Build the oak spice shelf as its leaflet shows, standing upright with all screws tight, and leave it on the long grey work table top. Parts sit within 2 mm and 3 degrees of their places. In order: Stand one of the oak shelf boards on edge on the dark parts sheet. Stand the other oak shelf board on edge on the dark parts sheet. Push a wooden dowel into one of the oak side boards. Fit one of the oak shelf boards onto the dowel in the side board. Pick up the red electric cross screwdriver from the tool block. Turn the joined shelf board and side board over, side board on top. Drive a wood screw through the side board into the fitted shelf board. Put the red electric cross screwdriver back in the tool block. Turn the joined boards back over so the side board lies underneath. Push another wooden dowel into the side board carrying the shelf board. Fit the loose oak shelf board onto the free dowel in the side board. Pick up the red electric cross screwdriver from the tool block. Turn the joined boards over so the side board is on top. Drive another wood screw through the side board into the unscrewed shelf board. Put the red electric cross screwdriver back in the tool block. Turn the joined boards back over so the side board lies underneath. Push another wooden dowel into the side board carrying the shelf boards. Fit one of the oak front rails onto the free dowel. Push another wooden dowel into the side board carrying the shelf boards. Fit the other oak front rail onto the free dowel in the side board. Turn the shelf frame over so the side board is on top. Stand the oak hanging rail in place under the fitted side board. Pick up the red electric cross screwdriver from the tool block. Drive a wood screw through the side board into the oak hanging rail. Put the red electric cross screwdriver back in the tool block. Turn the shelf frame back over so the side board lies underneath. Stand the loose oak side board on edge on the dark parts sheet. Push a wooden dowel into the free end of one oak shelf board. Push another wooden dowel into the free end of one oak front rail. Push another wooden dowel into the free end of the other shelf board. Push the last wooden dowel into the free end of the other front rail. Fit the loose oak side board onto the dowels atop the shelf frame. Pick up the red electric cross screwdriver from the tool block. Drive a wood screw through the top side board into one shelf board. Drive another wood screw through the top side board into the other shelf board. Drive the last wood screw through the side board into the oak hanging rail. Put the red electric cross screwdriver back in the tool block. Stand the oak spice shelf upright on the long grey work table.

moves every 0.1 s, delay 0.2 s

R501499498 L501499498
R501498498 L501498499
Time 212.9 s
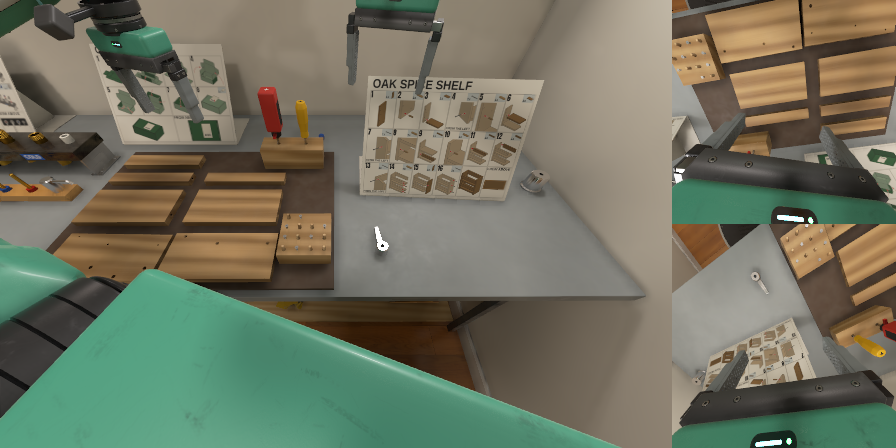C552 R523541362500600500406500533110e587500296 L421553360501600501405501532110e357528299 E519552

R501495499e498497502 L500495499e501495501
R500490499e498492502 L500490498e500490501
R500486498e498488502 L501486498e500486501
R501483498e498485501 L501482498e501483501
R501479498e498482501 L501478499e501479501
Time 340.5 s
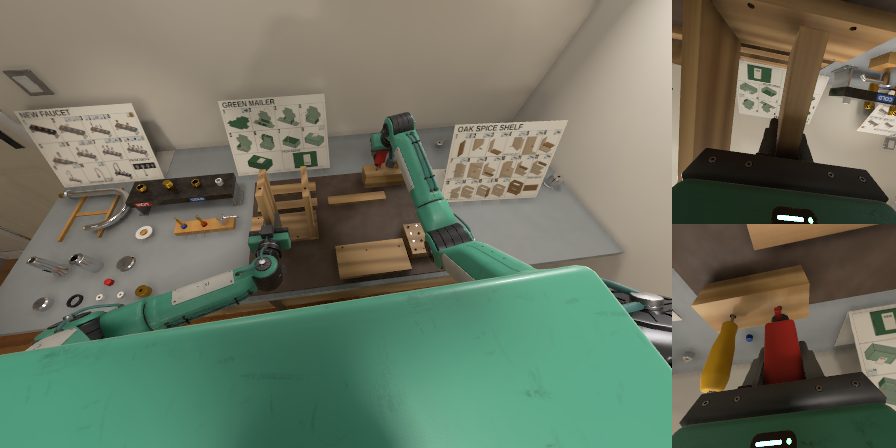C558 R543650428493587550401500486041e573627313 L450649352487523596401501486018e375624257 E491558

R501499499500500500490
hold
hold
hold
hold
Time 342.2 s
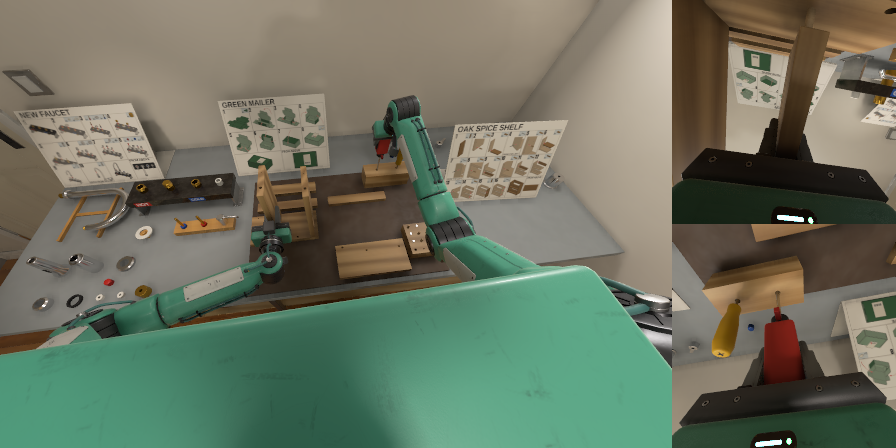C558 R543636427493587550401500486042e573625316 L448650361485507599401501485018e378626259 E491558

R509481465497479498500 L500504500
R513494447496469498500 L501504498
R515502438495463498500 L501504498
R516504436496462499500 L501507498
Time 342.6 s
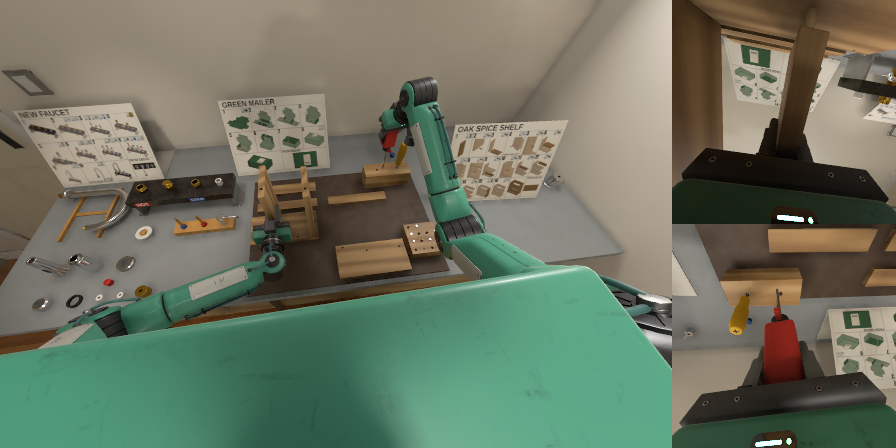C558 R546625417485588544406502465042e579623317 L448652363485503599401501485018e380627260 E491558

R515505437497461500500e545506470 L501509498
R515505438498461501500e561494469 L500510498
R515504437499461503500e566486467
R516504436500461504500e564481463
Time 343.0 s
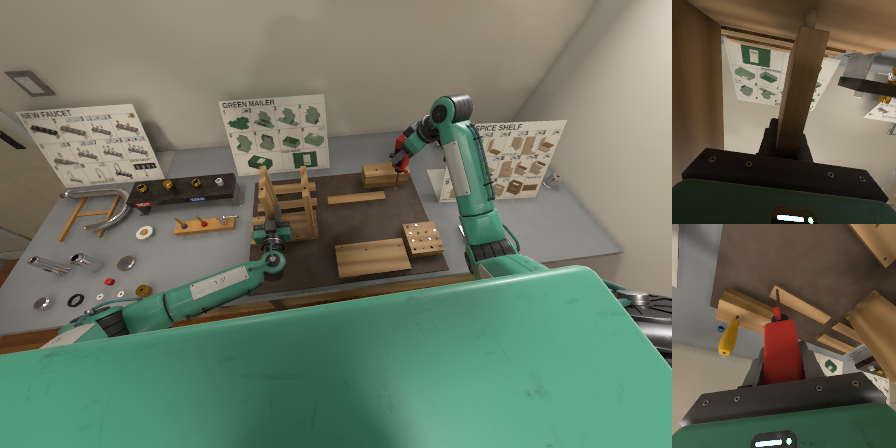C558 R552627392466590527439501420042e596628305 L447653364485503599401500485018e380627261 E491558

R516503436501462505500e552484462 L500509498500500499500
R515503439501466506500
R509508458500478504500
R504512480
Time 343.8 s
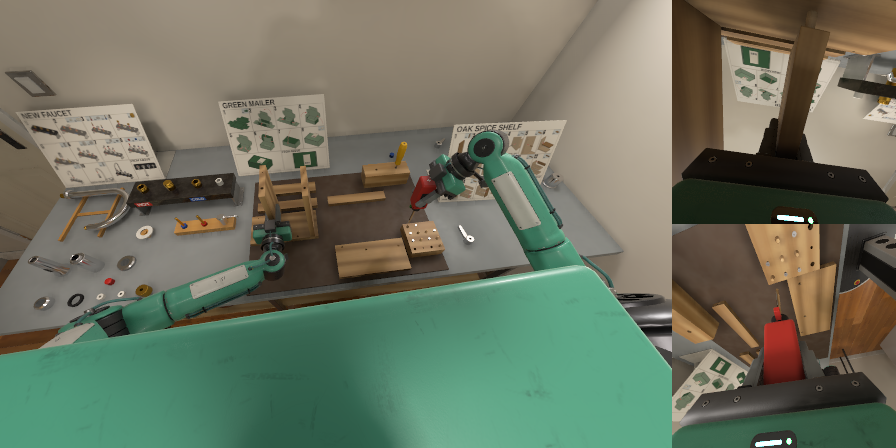C558 R561634357450587499503500400042e628621282 L447653365485504599401500485018e380627262 E491558

hold
hold
hold
hold
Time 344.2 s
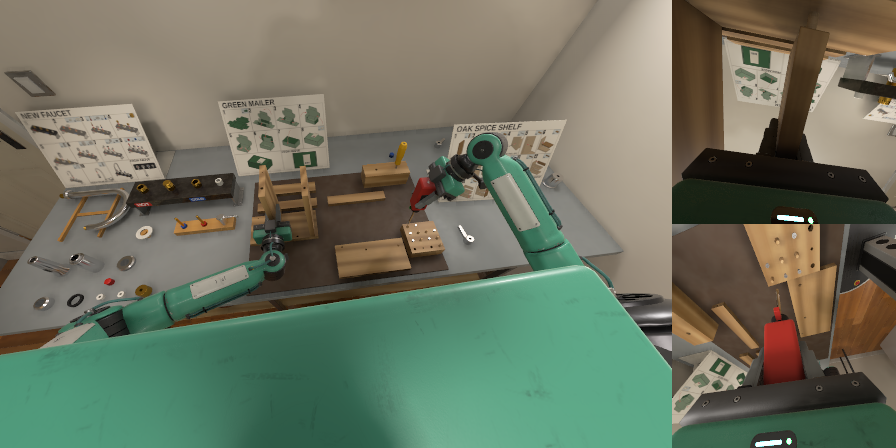C558 R561634357450587499503500400042e628621281 L447653365485503599401500485018e380627262 E491558

R498498500
R497497499
hold
hold
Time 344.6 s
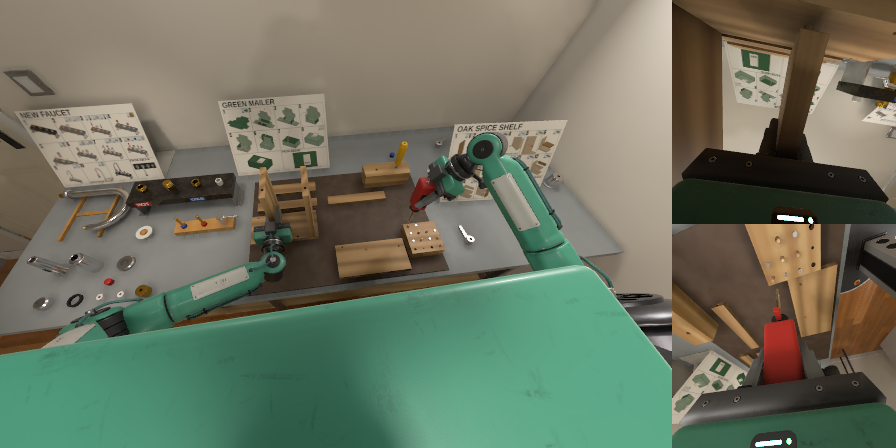C558 R561634357450587498503500400042e628621280 L447654364485504599401501485018e380628261 E491558

hold
hold
R502499493
R505500485501500501500 L501503498
R509501475 L501505498
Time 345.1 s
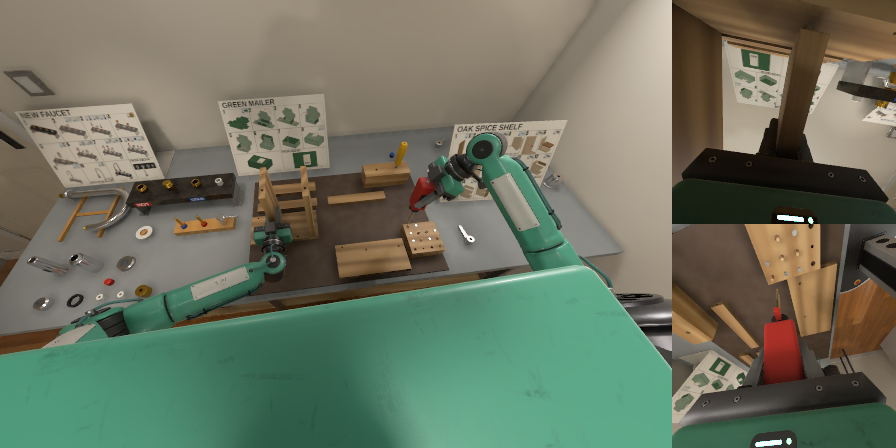C558 R561634357450587499503500400042e628621281 L447655364485504599401501485018e380628261 E491558

R512503469500500501500 L501507498
R510505474500500501500 L501509499
R506507483 L501511498
R503508493 L501512498
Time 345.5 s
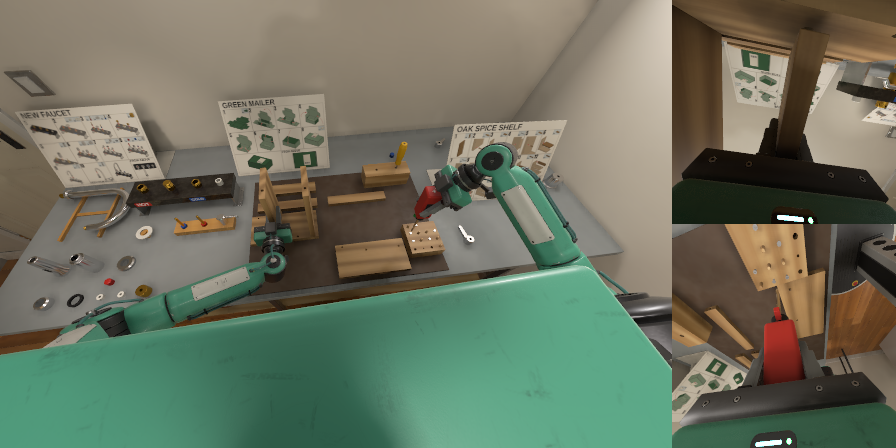C558 R564635348449586500503501400042e633620271 L447655364485504599401501485018e380628261 E491558

R501508498 L501514498
R500506500 L501515498
R499505500 L501516498
R499504500 L501516498
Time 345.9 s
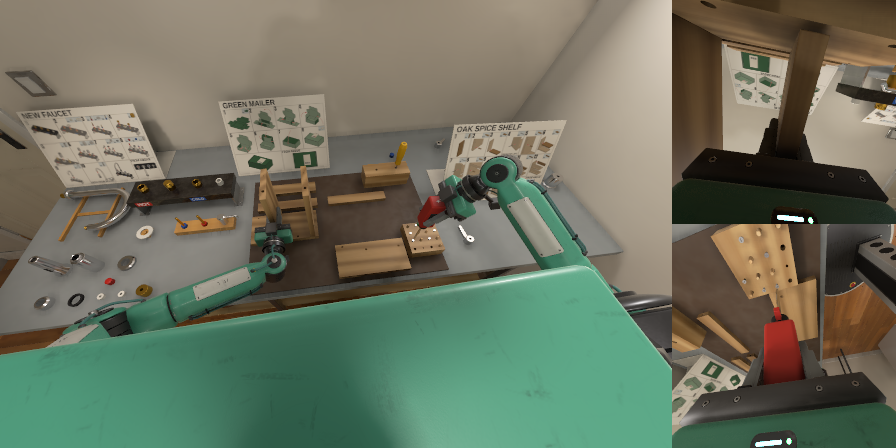C558 R566639344448586499503501400042e634620266 L447657365485504599401501485018e381629261 E491558

L501515498
R500500501 L501514498
L501512498e503501502
Re497503500 L501508498
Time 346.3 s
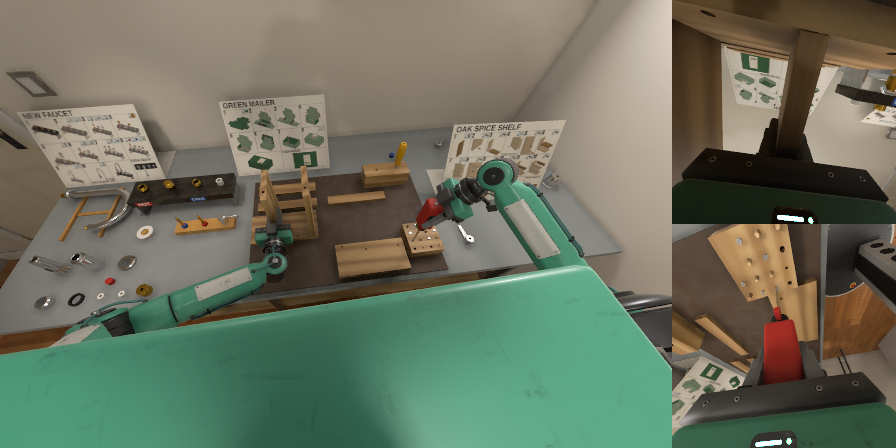C558 R566641344448586499503501400042e634621266 L447658366485503599401501485018e381629262 E491558

L501504498
L501502498
L501500498
hold
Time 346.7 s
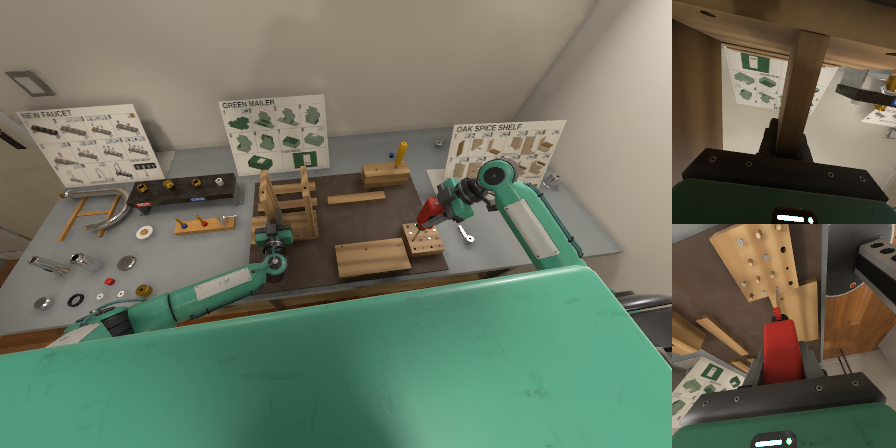C558 R566641344448586499503501400042e633622265 L447658365485503599401501485018e381628262 E491558

hold
R500499499
R500497499
R500494499
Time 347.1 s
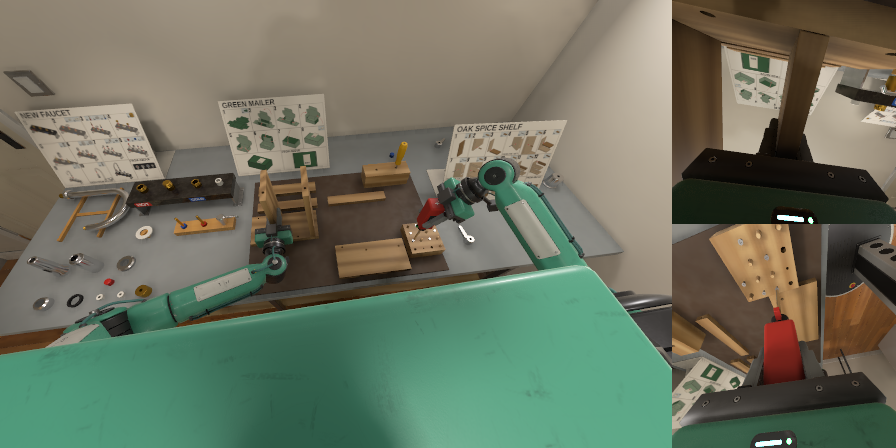C558 R566641344449586499503501400042e634621264 L447658364485503599401501485018e381628261 E491558

R500491499
R500488499
R500486499 L501500498
R500484499
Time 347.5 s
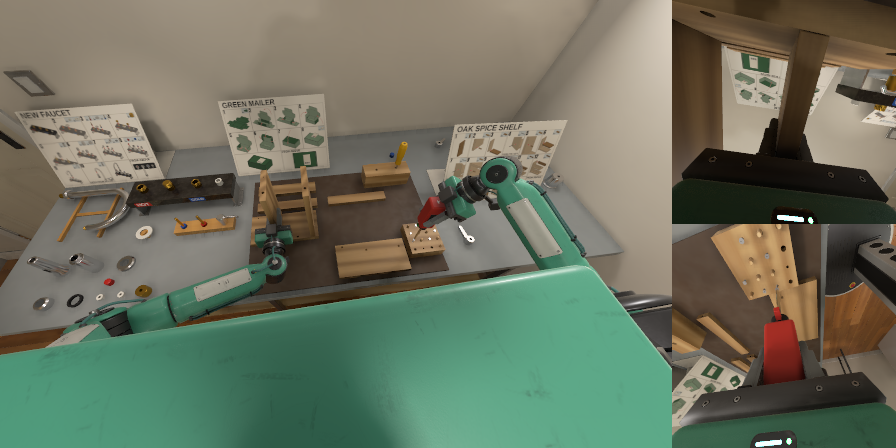C558 R566639344448586499503501400042e634621264 L447658364485503599401501485018e381628261 E491558

R499483499
R500479499
R500475498
R500476499
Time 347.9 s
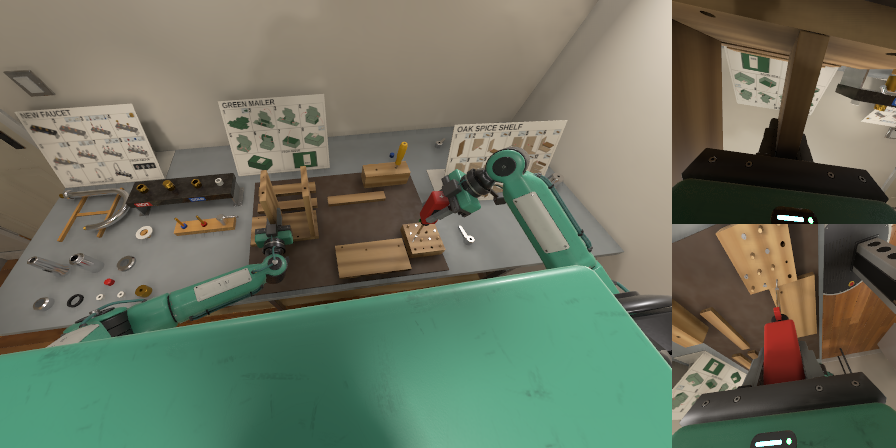C558 R566632344449586499503501400042e635619267 L447658364485503599401501485018e381628261 E491558

R499482499
R499489499
hold
hold
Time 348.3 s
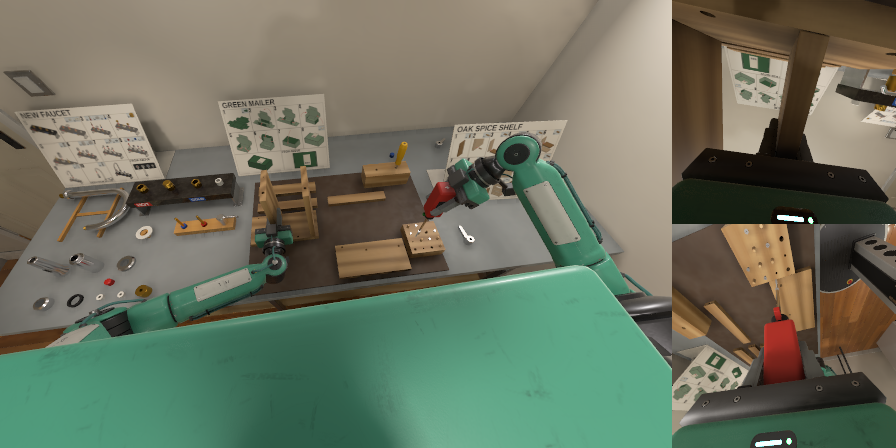C558 R566624344448586499503501400042e636616270 L447658364485503599401501485018e381628261 E491558

hold
hold
hold
R501499498
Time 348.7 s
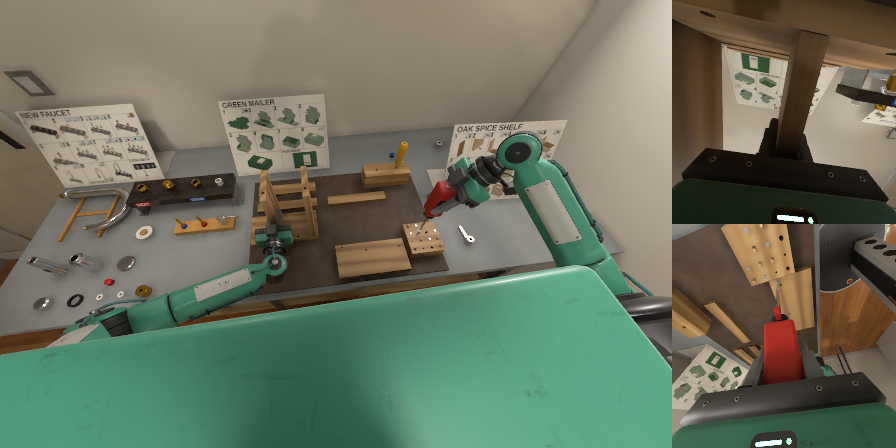C558 R566624344448586499503501400042e637616271 L447658364485503599401501485018e381628261 E491558

hold
hold
hold
R495490503500502500500e502494510 L501488498
R489481509500504500500e505486520 L501476498499500501500
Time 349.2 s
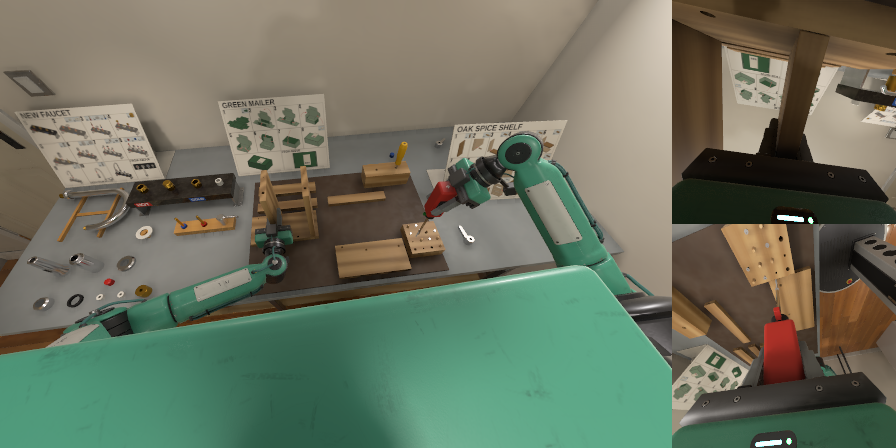C558 R566624343448586499503501400042e637616270 L447658364485503599401501485018e381628261 E491558

R482468516500506500500e499486533 L500464500497500505500
R476459521500509500500 L500461500495501510500
R473454524500510500500e488485549 L500465499492502515500
R472454525501510501500e488479549 L501470498491503517500e489482516
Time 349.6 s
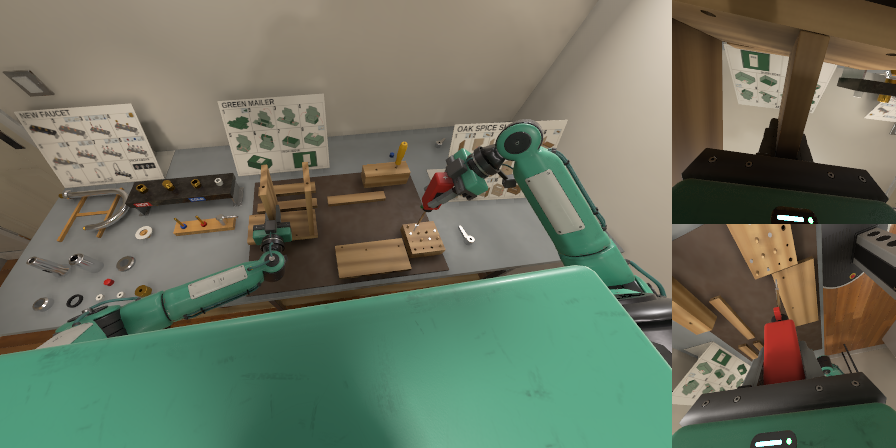C558 R562617347449586502498500400042e637612278 L447650363485507599401495485018e378626261 E491558

R474454524501510501500e484479548 L502473498490503518500e491481518
R474454524500510500500e484474547 L503475498490504519500e494482519
R474454524500510500500e481471546 L504478497491505519500e496483518
R474454524501510501500e482467543 L505482497491506519500e497484518
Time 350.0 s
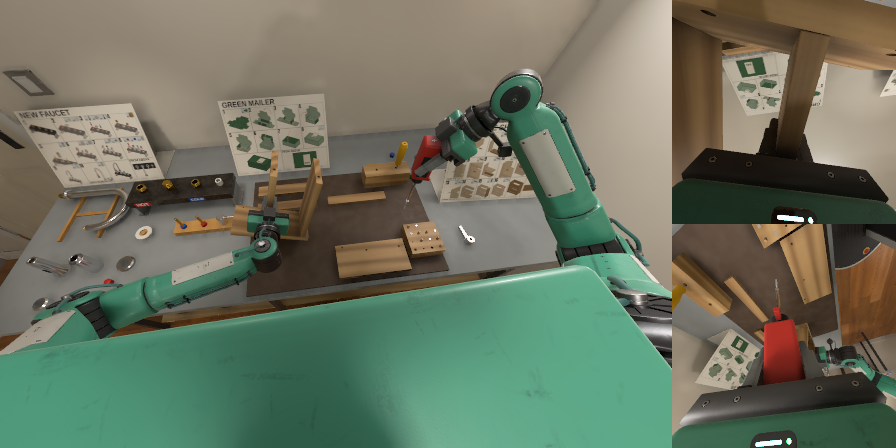C558 R551598358449586509483500402042e632604298 L448639363485519597406466492018e374618267 E491558

R474455523501509501500e478470540 L505485497491506520500e498484518
R476458521500508500500e478470536 L505488497492507520500e499484518
R480466517500506500500e484471527 L505492497492508520500e500485516
R486473512e487478519 L506495496492508520500e501486516
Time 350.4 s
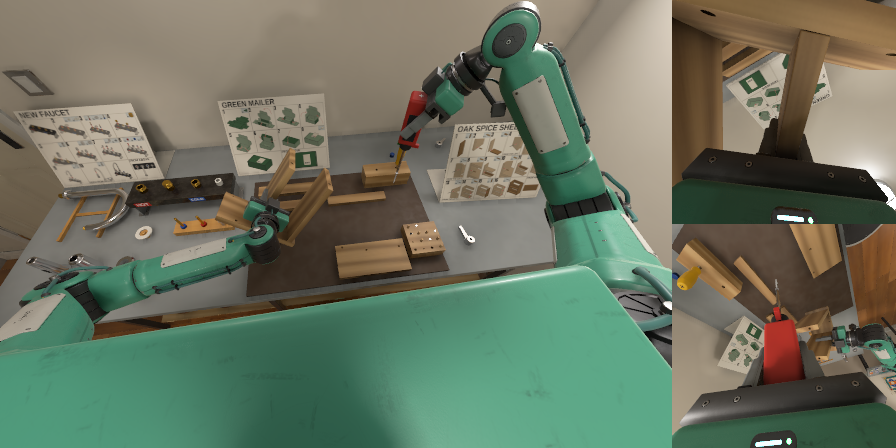C558 R540579369451586516469500405042e624591316 L450632361486530594421439508018e372611275 E491558

R491481507e488488513 L507495495493508520500e502486516
R495488503 L507495495494509521500e502486516
R498494500 L507496496495510521500e502487515
L506496496495510521500e503486515
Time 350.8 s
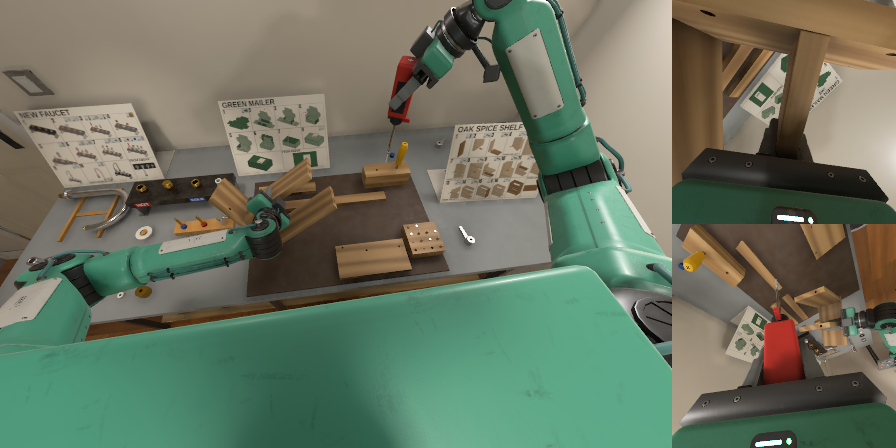C558 R533568376452586519464500407042e618582325 L453631360486538592446419525018e373605281 E491558

L506496496496509522500e504486515
L506495496496509522500e504486515
L506496496497510522500e504486514
L505495496498510522500e504485514
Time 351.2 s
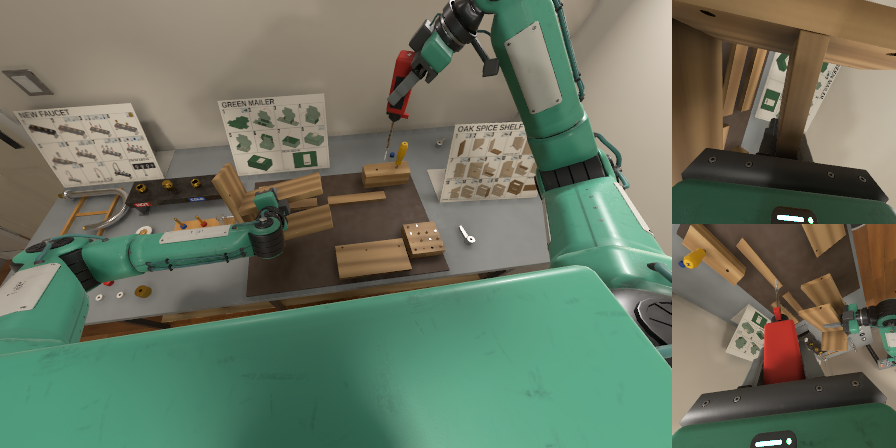C558 R532567376452586519464500407042e617581326 L455631359486540591480409537018e373599287 E491558

L505495496499509523500
L505494496499509523500
L505495496500509523500
L504494497501508523500
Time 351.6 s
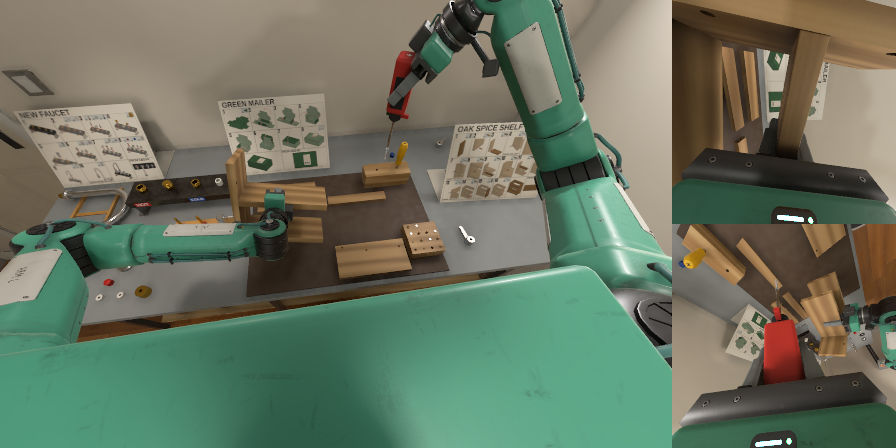C558 R532567376452586519464500407042e617581326 L458630359486538591516410540018e375594293 E491558

L503494497502508524500
L503494497503508524500e508485514
L502495497504507524500e510485515
L501497498504506524500
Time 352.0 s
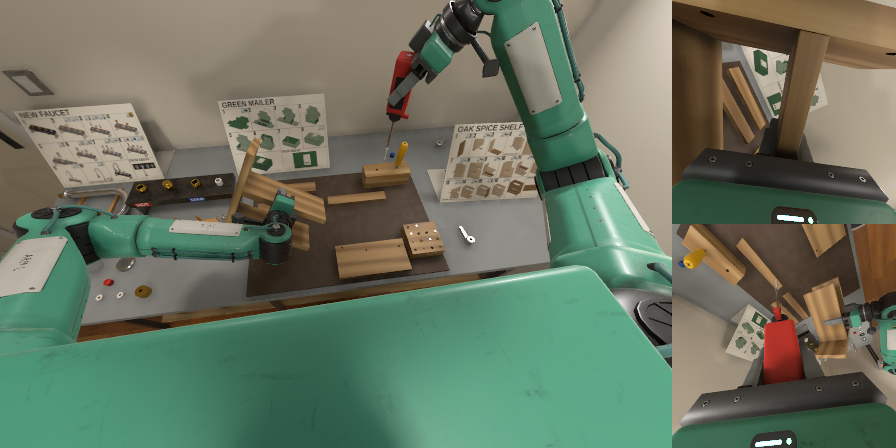C558 R532567376452586519464500407042e617581326 L460629358486533593550421535018e378589298 E491558

L501499498504505524500
L500502498505504525500
L500506498506504525500
L500509499506503525500e512503507
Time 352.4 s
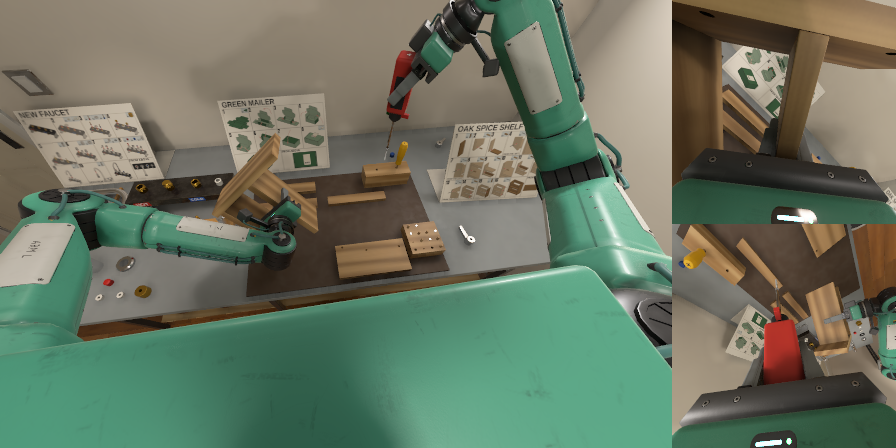C558 R532567376452586519464500407042e617581326 L460629358486522596578442525018e382584303 E491558

L500512499506502525500e509514500
L499516498506502524500e506524493
L500519497505501522500e503529489
L500520497504500520500e503530487
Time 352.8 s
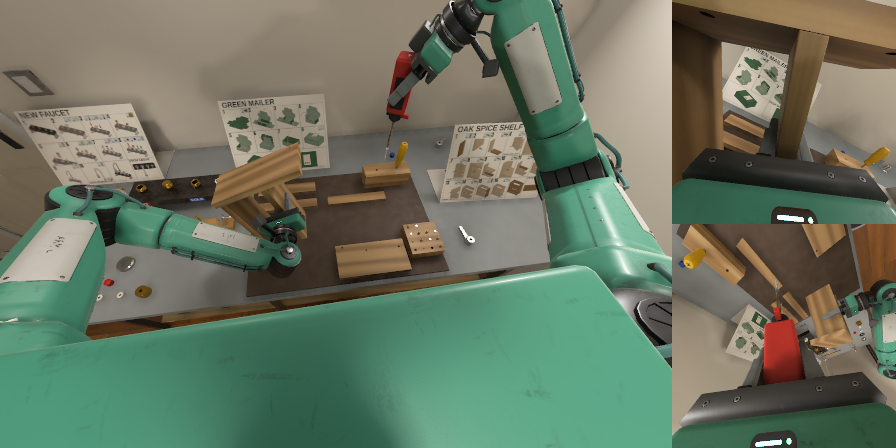C558 R532567376452586519464500407042e617581326 L461634358485508598594472517018e387587306 E491558

L500520497503500514500e502527486
L500520497502500507500e501523486
L499516498501500503500e501519487
L499512498e501514491
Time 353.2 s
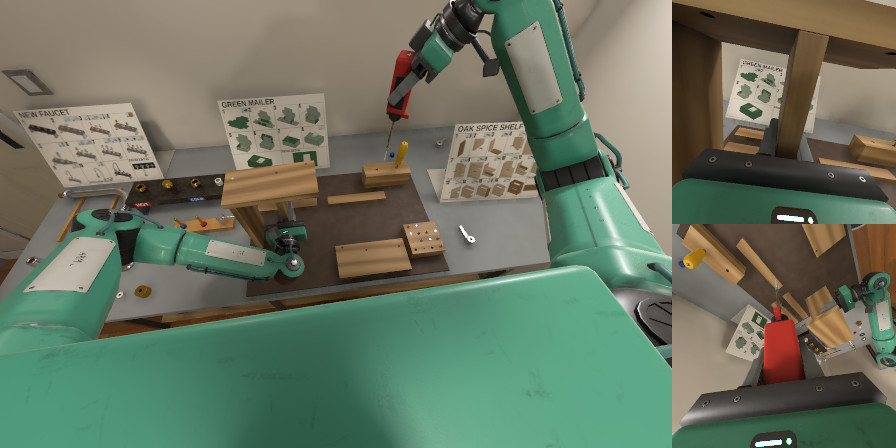C558 R532567376452586519464500407042e617581326 L461643358485498599599498515018e388599300 E491558

L499507498e501507495
L500504498
L500501499
L500501498
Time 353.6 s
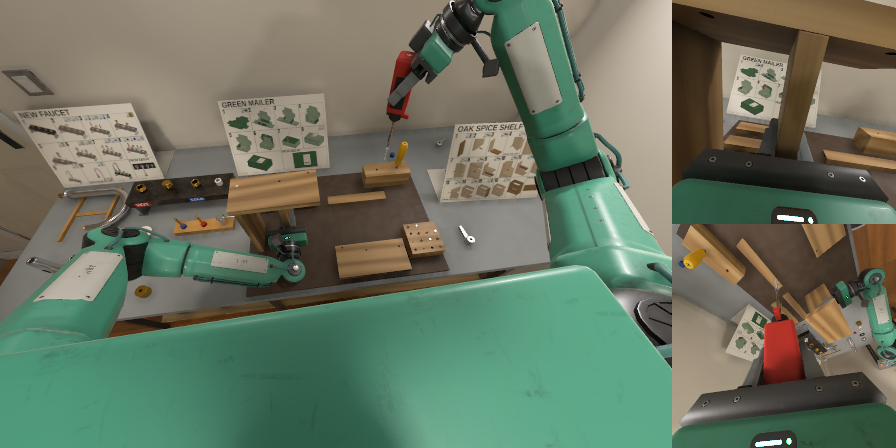C558 R532567376452586519464500407042e617581326 L461650358485497599599499515018e388606296 E491558

hold
hold
hold
hold
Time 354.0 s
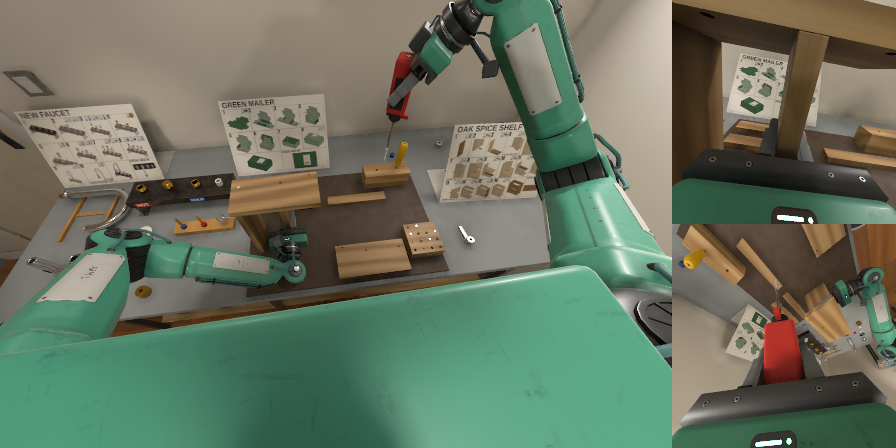C558 R532567376452586519464500407042e617581326 L461651358485497599599499515018e389607296 E491558

hold
R499497497
hold
R499497498
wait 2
R489498496501502500500
R476498494501503500500
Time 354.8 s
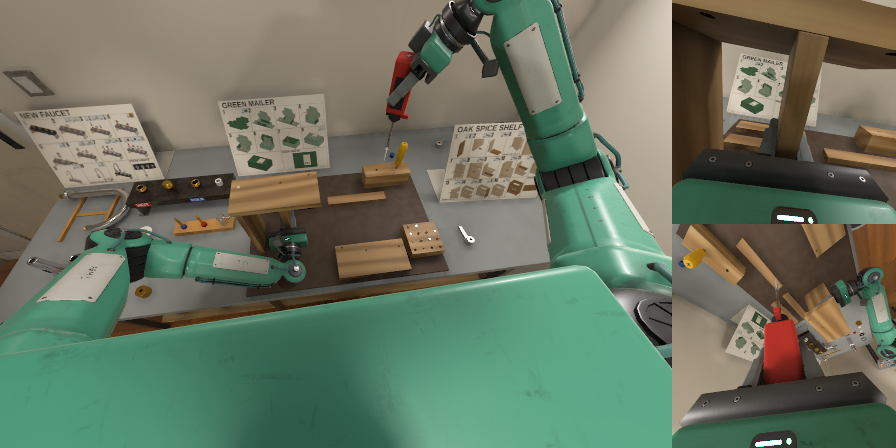C558 R532567376452586519464500407042e616581326 L461651358485497599599499515018e389606296 E491558

R459498492500504500500
R447498490500505500500
R442499489500505500500
R442499489500505500500
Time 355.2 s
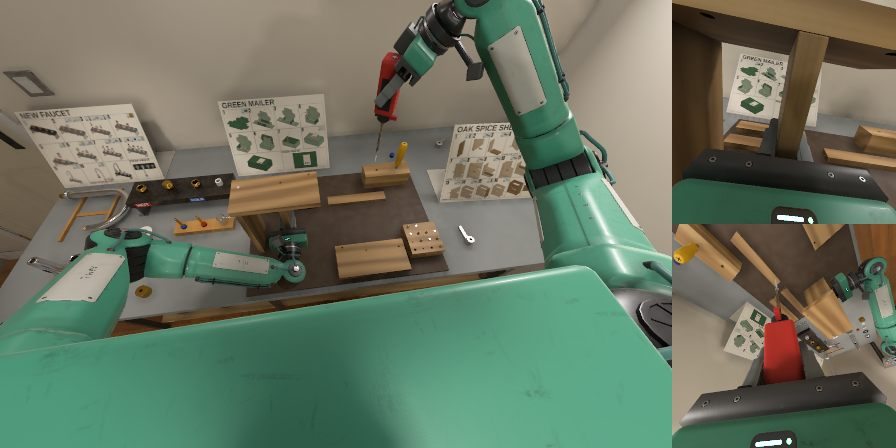C558 R523567375453586521460500408042e610581330 L460651358485497599599499515018e388606296 E491558

R443498489500506500500 L499498498501500502500
R443498489500506500500
R442499489501505501500
R442499489501505501500
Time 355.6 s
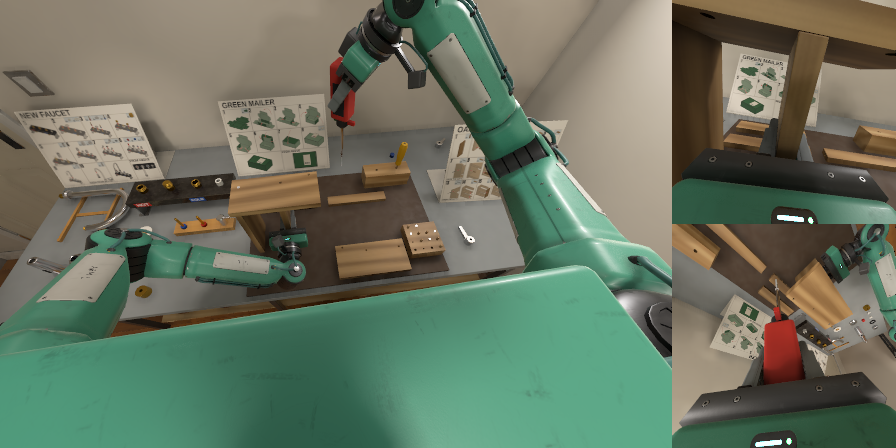C558 R498568371455586524453500412042e592580339 L461651358485497599599499515018e389607296 E491558

R443499489500506500500
R443498489500506500500
R444498489500505500500
R448500490501504501500 L500498499
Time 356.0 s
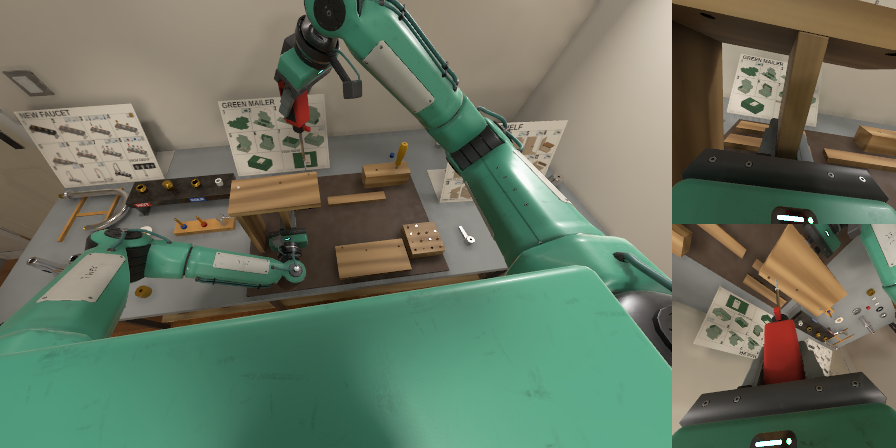C558 R474568367457586528446500416042e571577344 L461651358485497599599499515018e389607296 E491558

R467506493
R488510496
R501510499
R504507499
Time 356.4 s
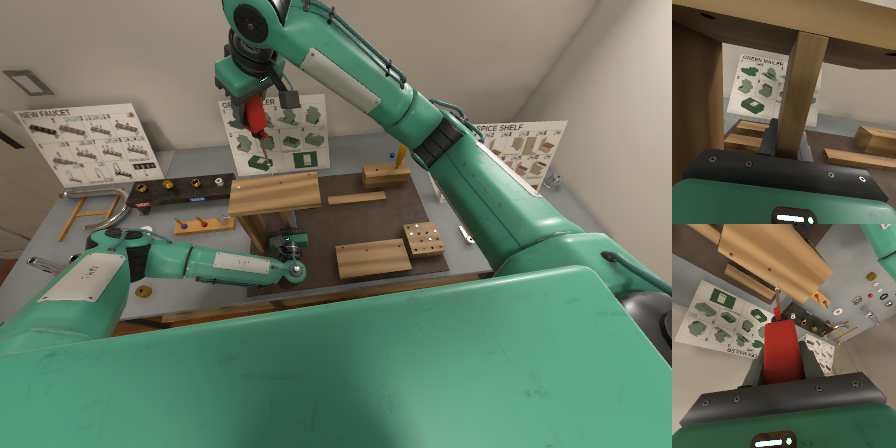C558 R453570364459586531441501420042e554574344 L461651358485497599599499515018e390607296 E491558

hold
R501499499
hold
hold
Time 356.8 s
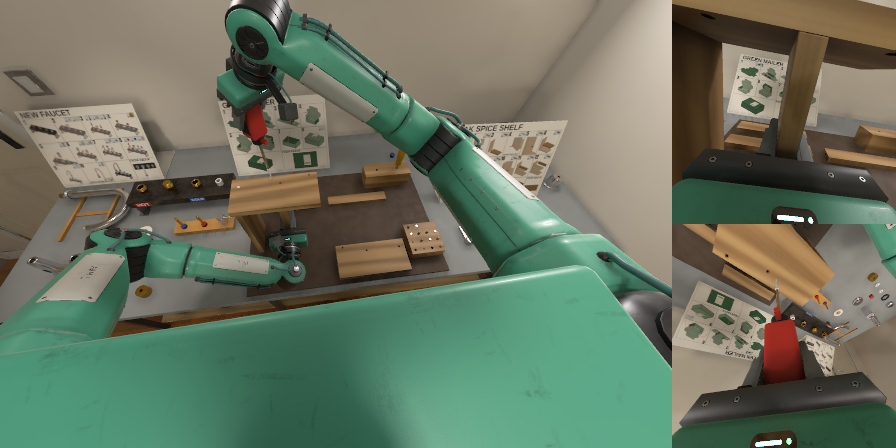C558 R453574364458585531441500419042e554577344 L461651358485497599599500515018e389606296 E491558

hold
hold
hold
R503498499
R504498499
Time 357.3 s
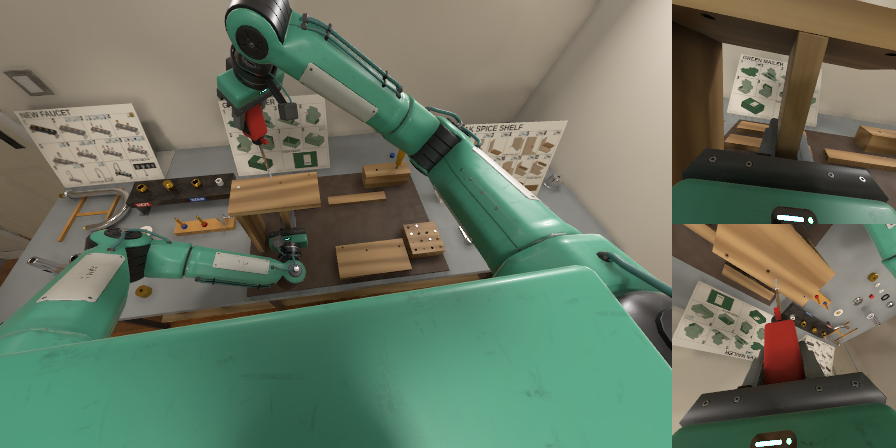C558 R453574364458585531441500419042e554577344 L461651358485497599599499515018e389606296 E491558

hold
hold
hold
hold
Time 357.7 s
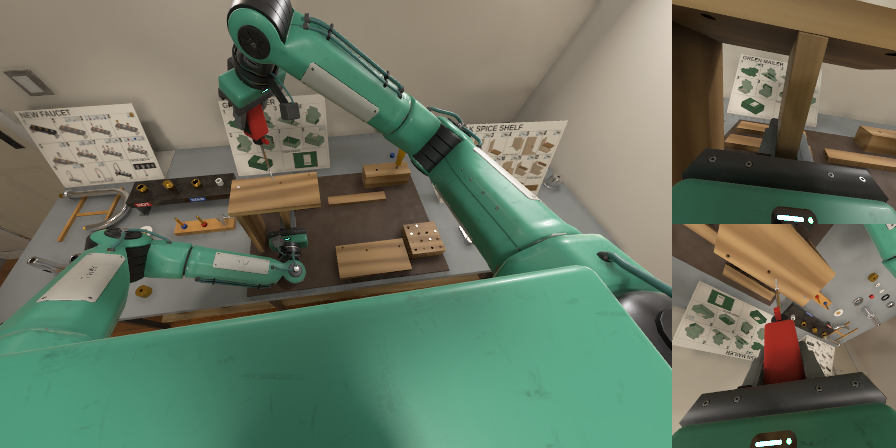C558 R453574364458585531441500419042e554577344 L461651358485497599599500515018e389606296 E491558

R504499499
R506500500
R509501501
R511502501
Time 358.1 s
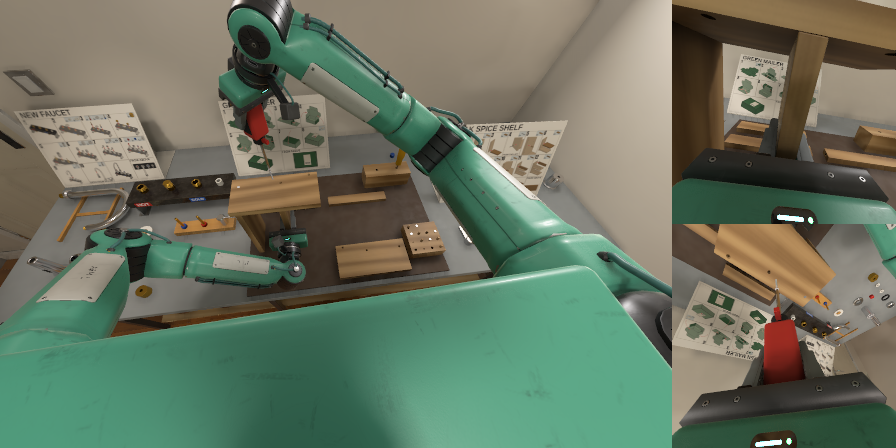C558 R454574364458585531441501419042e555577344 L461651358485497599599499515018e389607296 E491558

R510504500
R507504500
R504504500
R502504499
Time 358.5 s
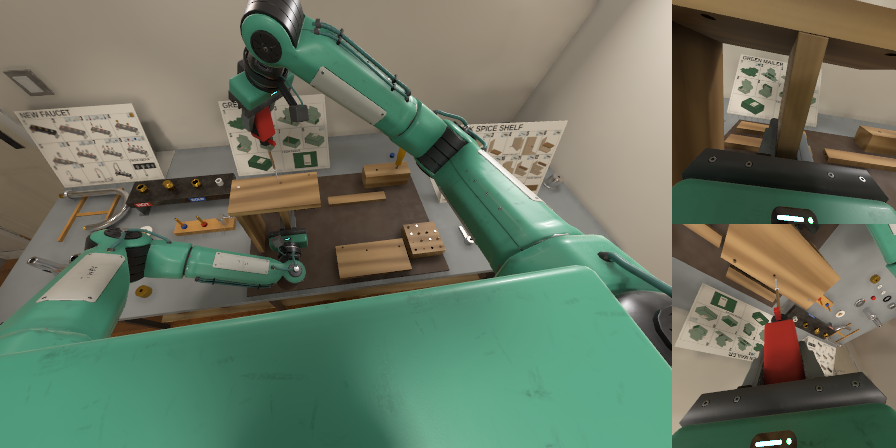C558 R457576365458585531441500419042e558579344 L461651358485497599599500515018e389606296 E491558

R501504498
R501503498
R501502498
hold
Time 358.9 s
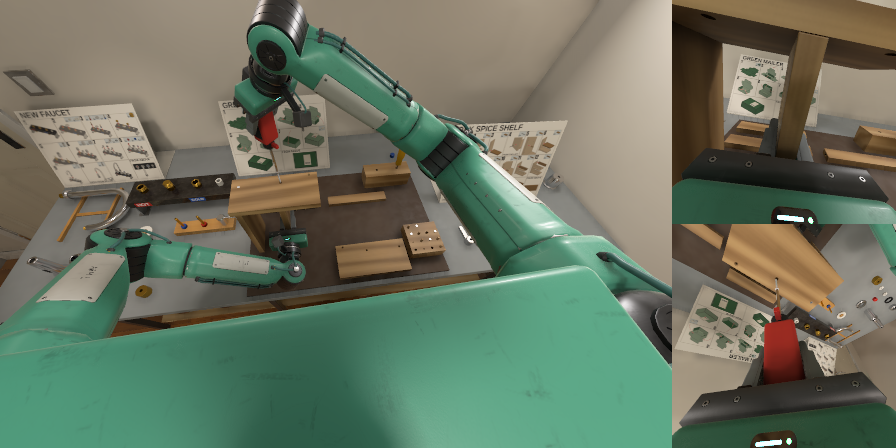C558 R458578365458585531441500419042e559580343 L461651358485497599599500515018e389606296 E491558

R501503499
hold
hold
R501501499
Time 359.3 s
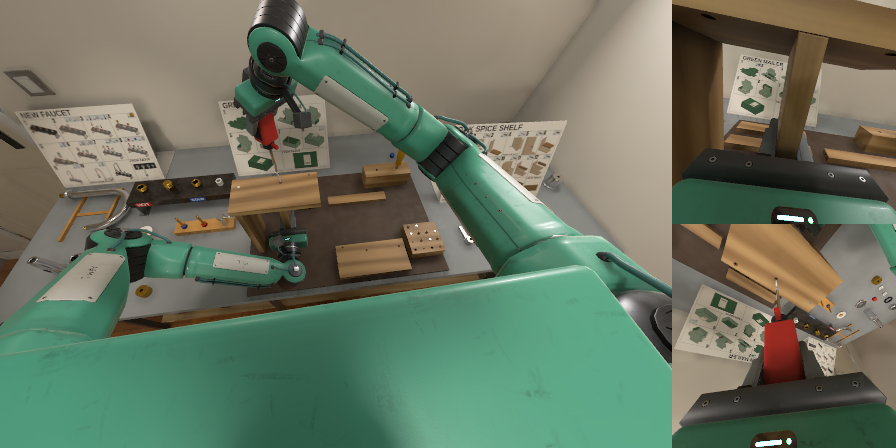C558 R458578365458585531441500419042e559581344 L461651358485497599599500515018e389607296 E491558

R502494499
R502491498
R501490498
R501489498
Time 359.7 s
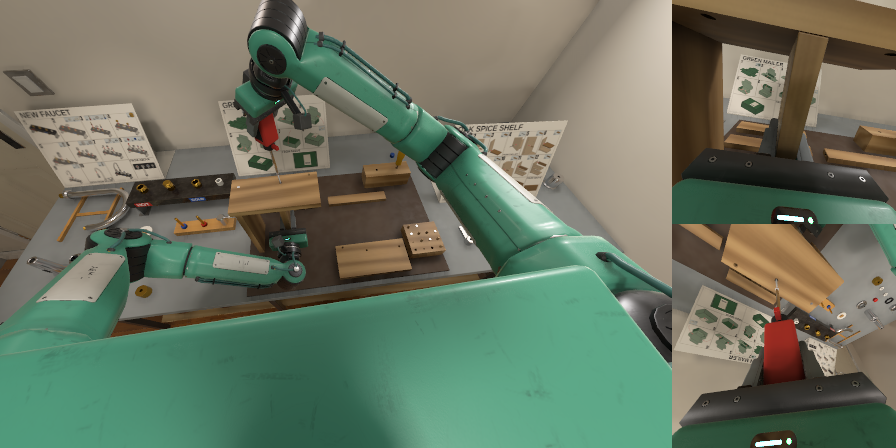C558 R458579365458585531441500419042e559581343 L461651358485497599599500515018e389606296 E491558

R501489499
R502490499
R502493499
hold
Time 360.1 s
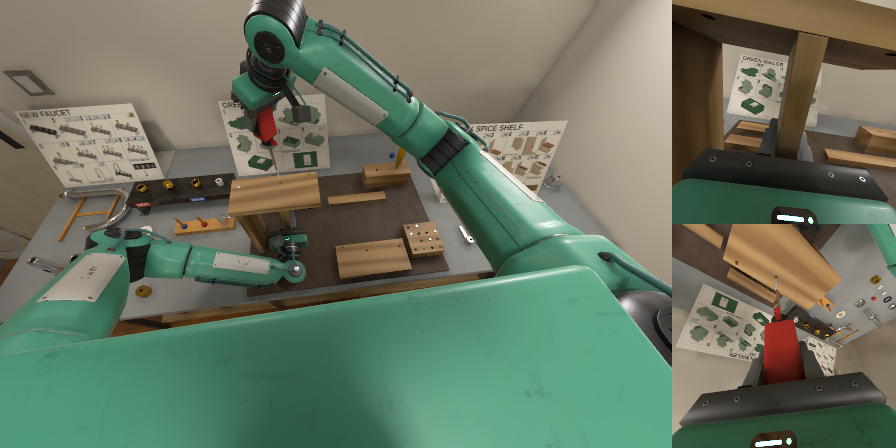C558 R458575365458585531441500419042e558579344 L461651358485497599599500515018e389607296 E491558

hold
hold
hold
hold
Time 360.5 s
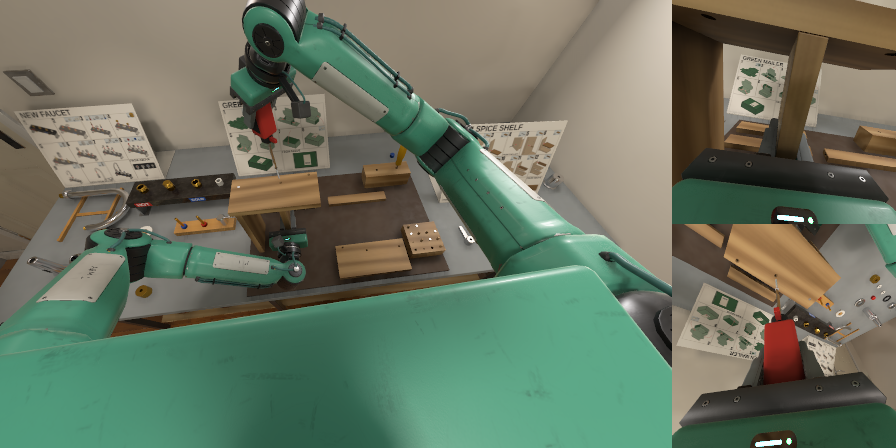C558 R458574365458585531441500419042e558578344 L461651358485497599599500515018e389607296 E491558

R501499498
R501501498
R501503497499500500500
R501504497
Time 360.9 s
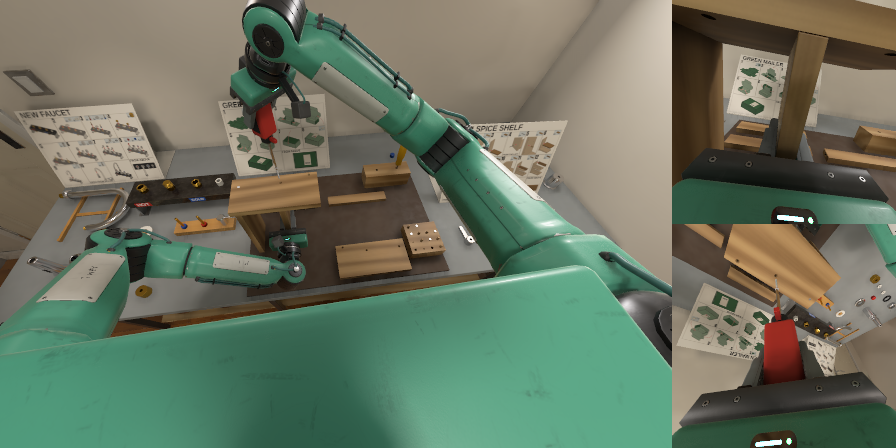C558 R458574365458585531441500419042e558578344 L461651358485497599599500515018e389607296 E491558

R501504498
R501504499
R501504499
R501503498
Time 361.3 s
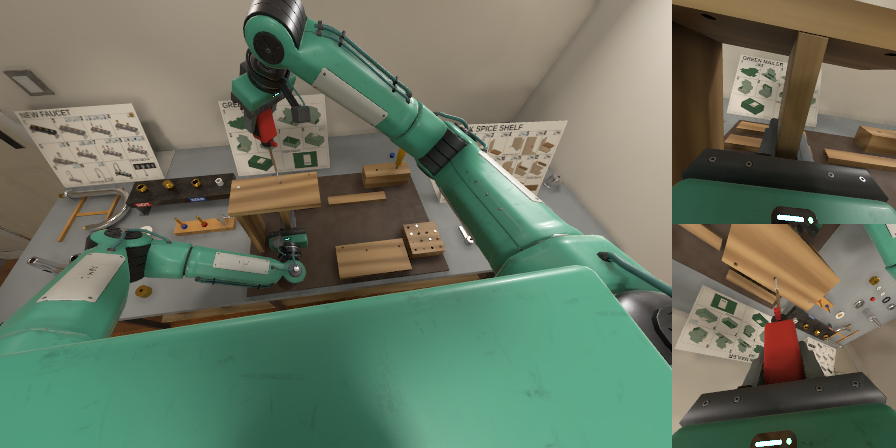C558 R457576365458586530441500419042e558579344 L461651358485497599599500515018e389607296 E491558

R502502498
R502501498
R501500498
hold
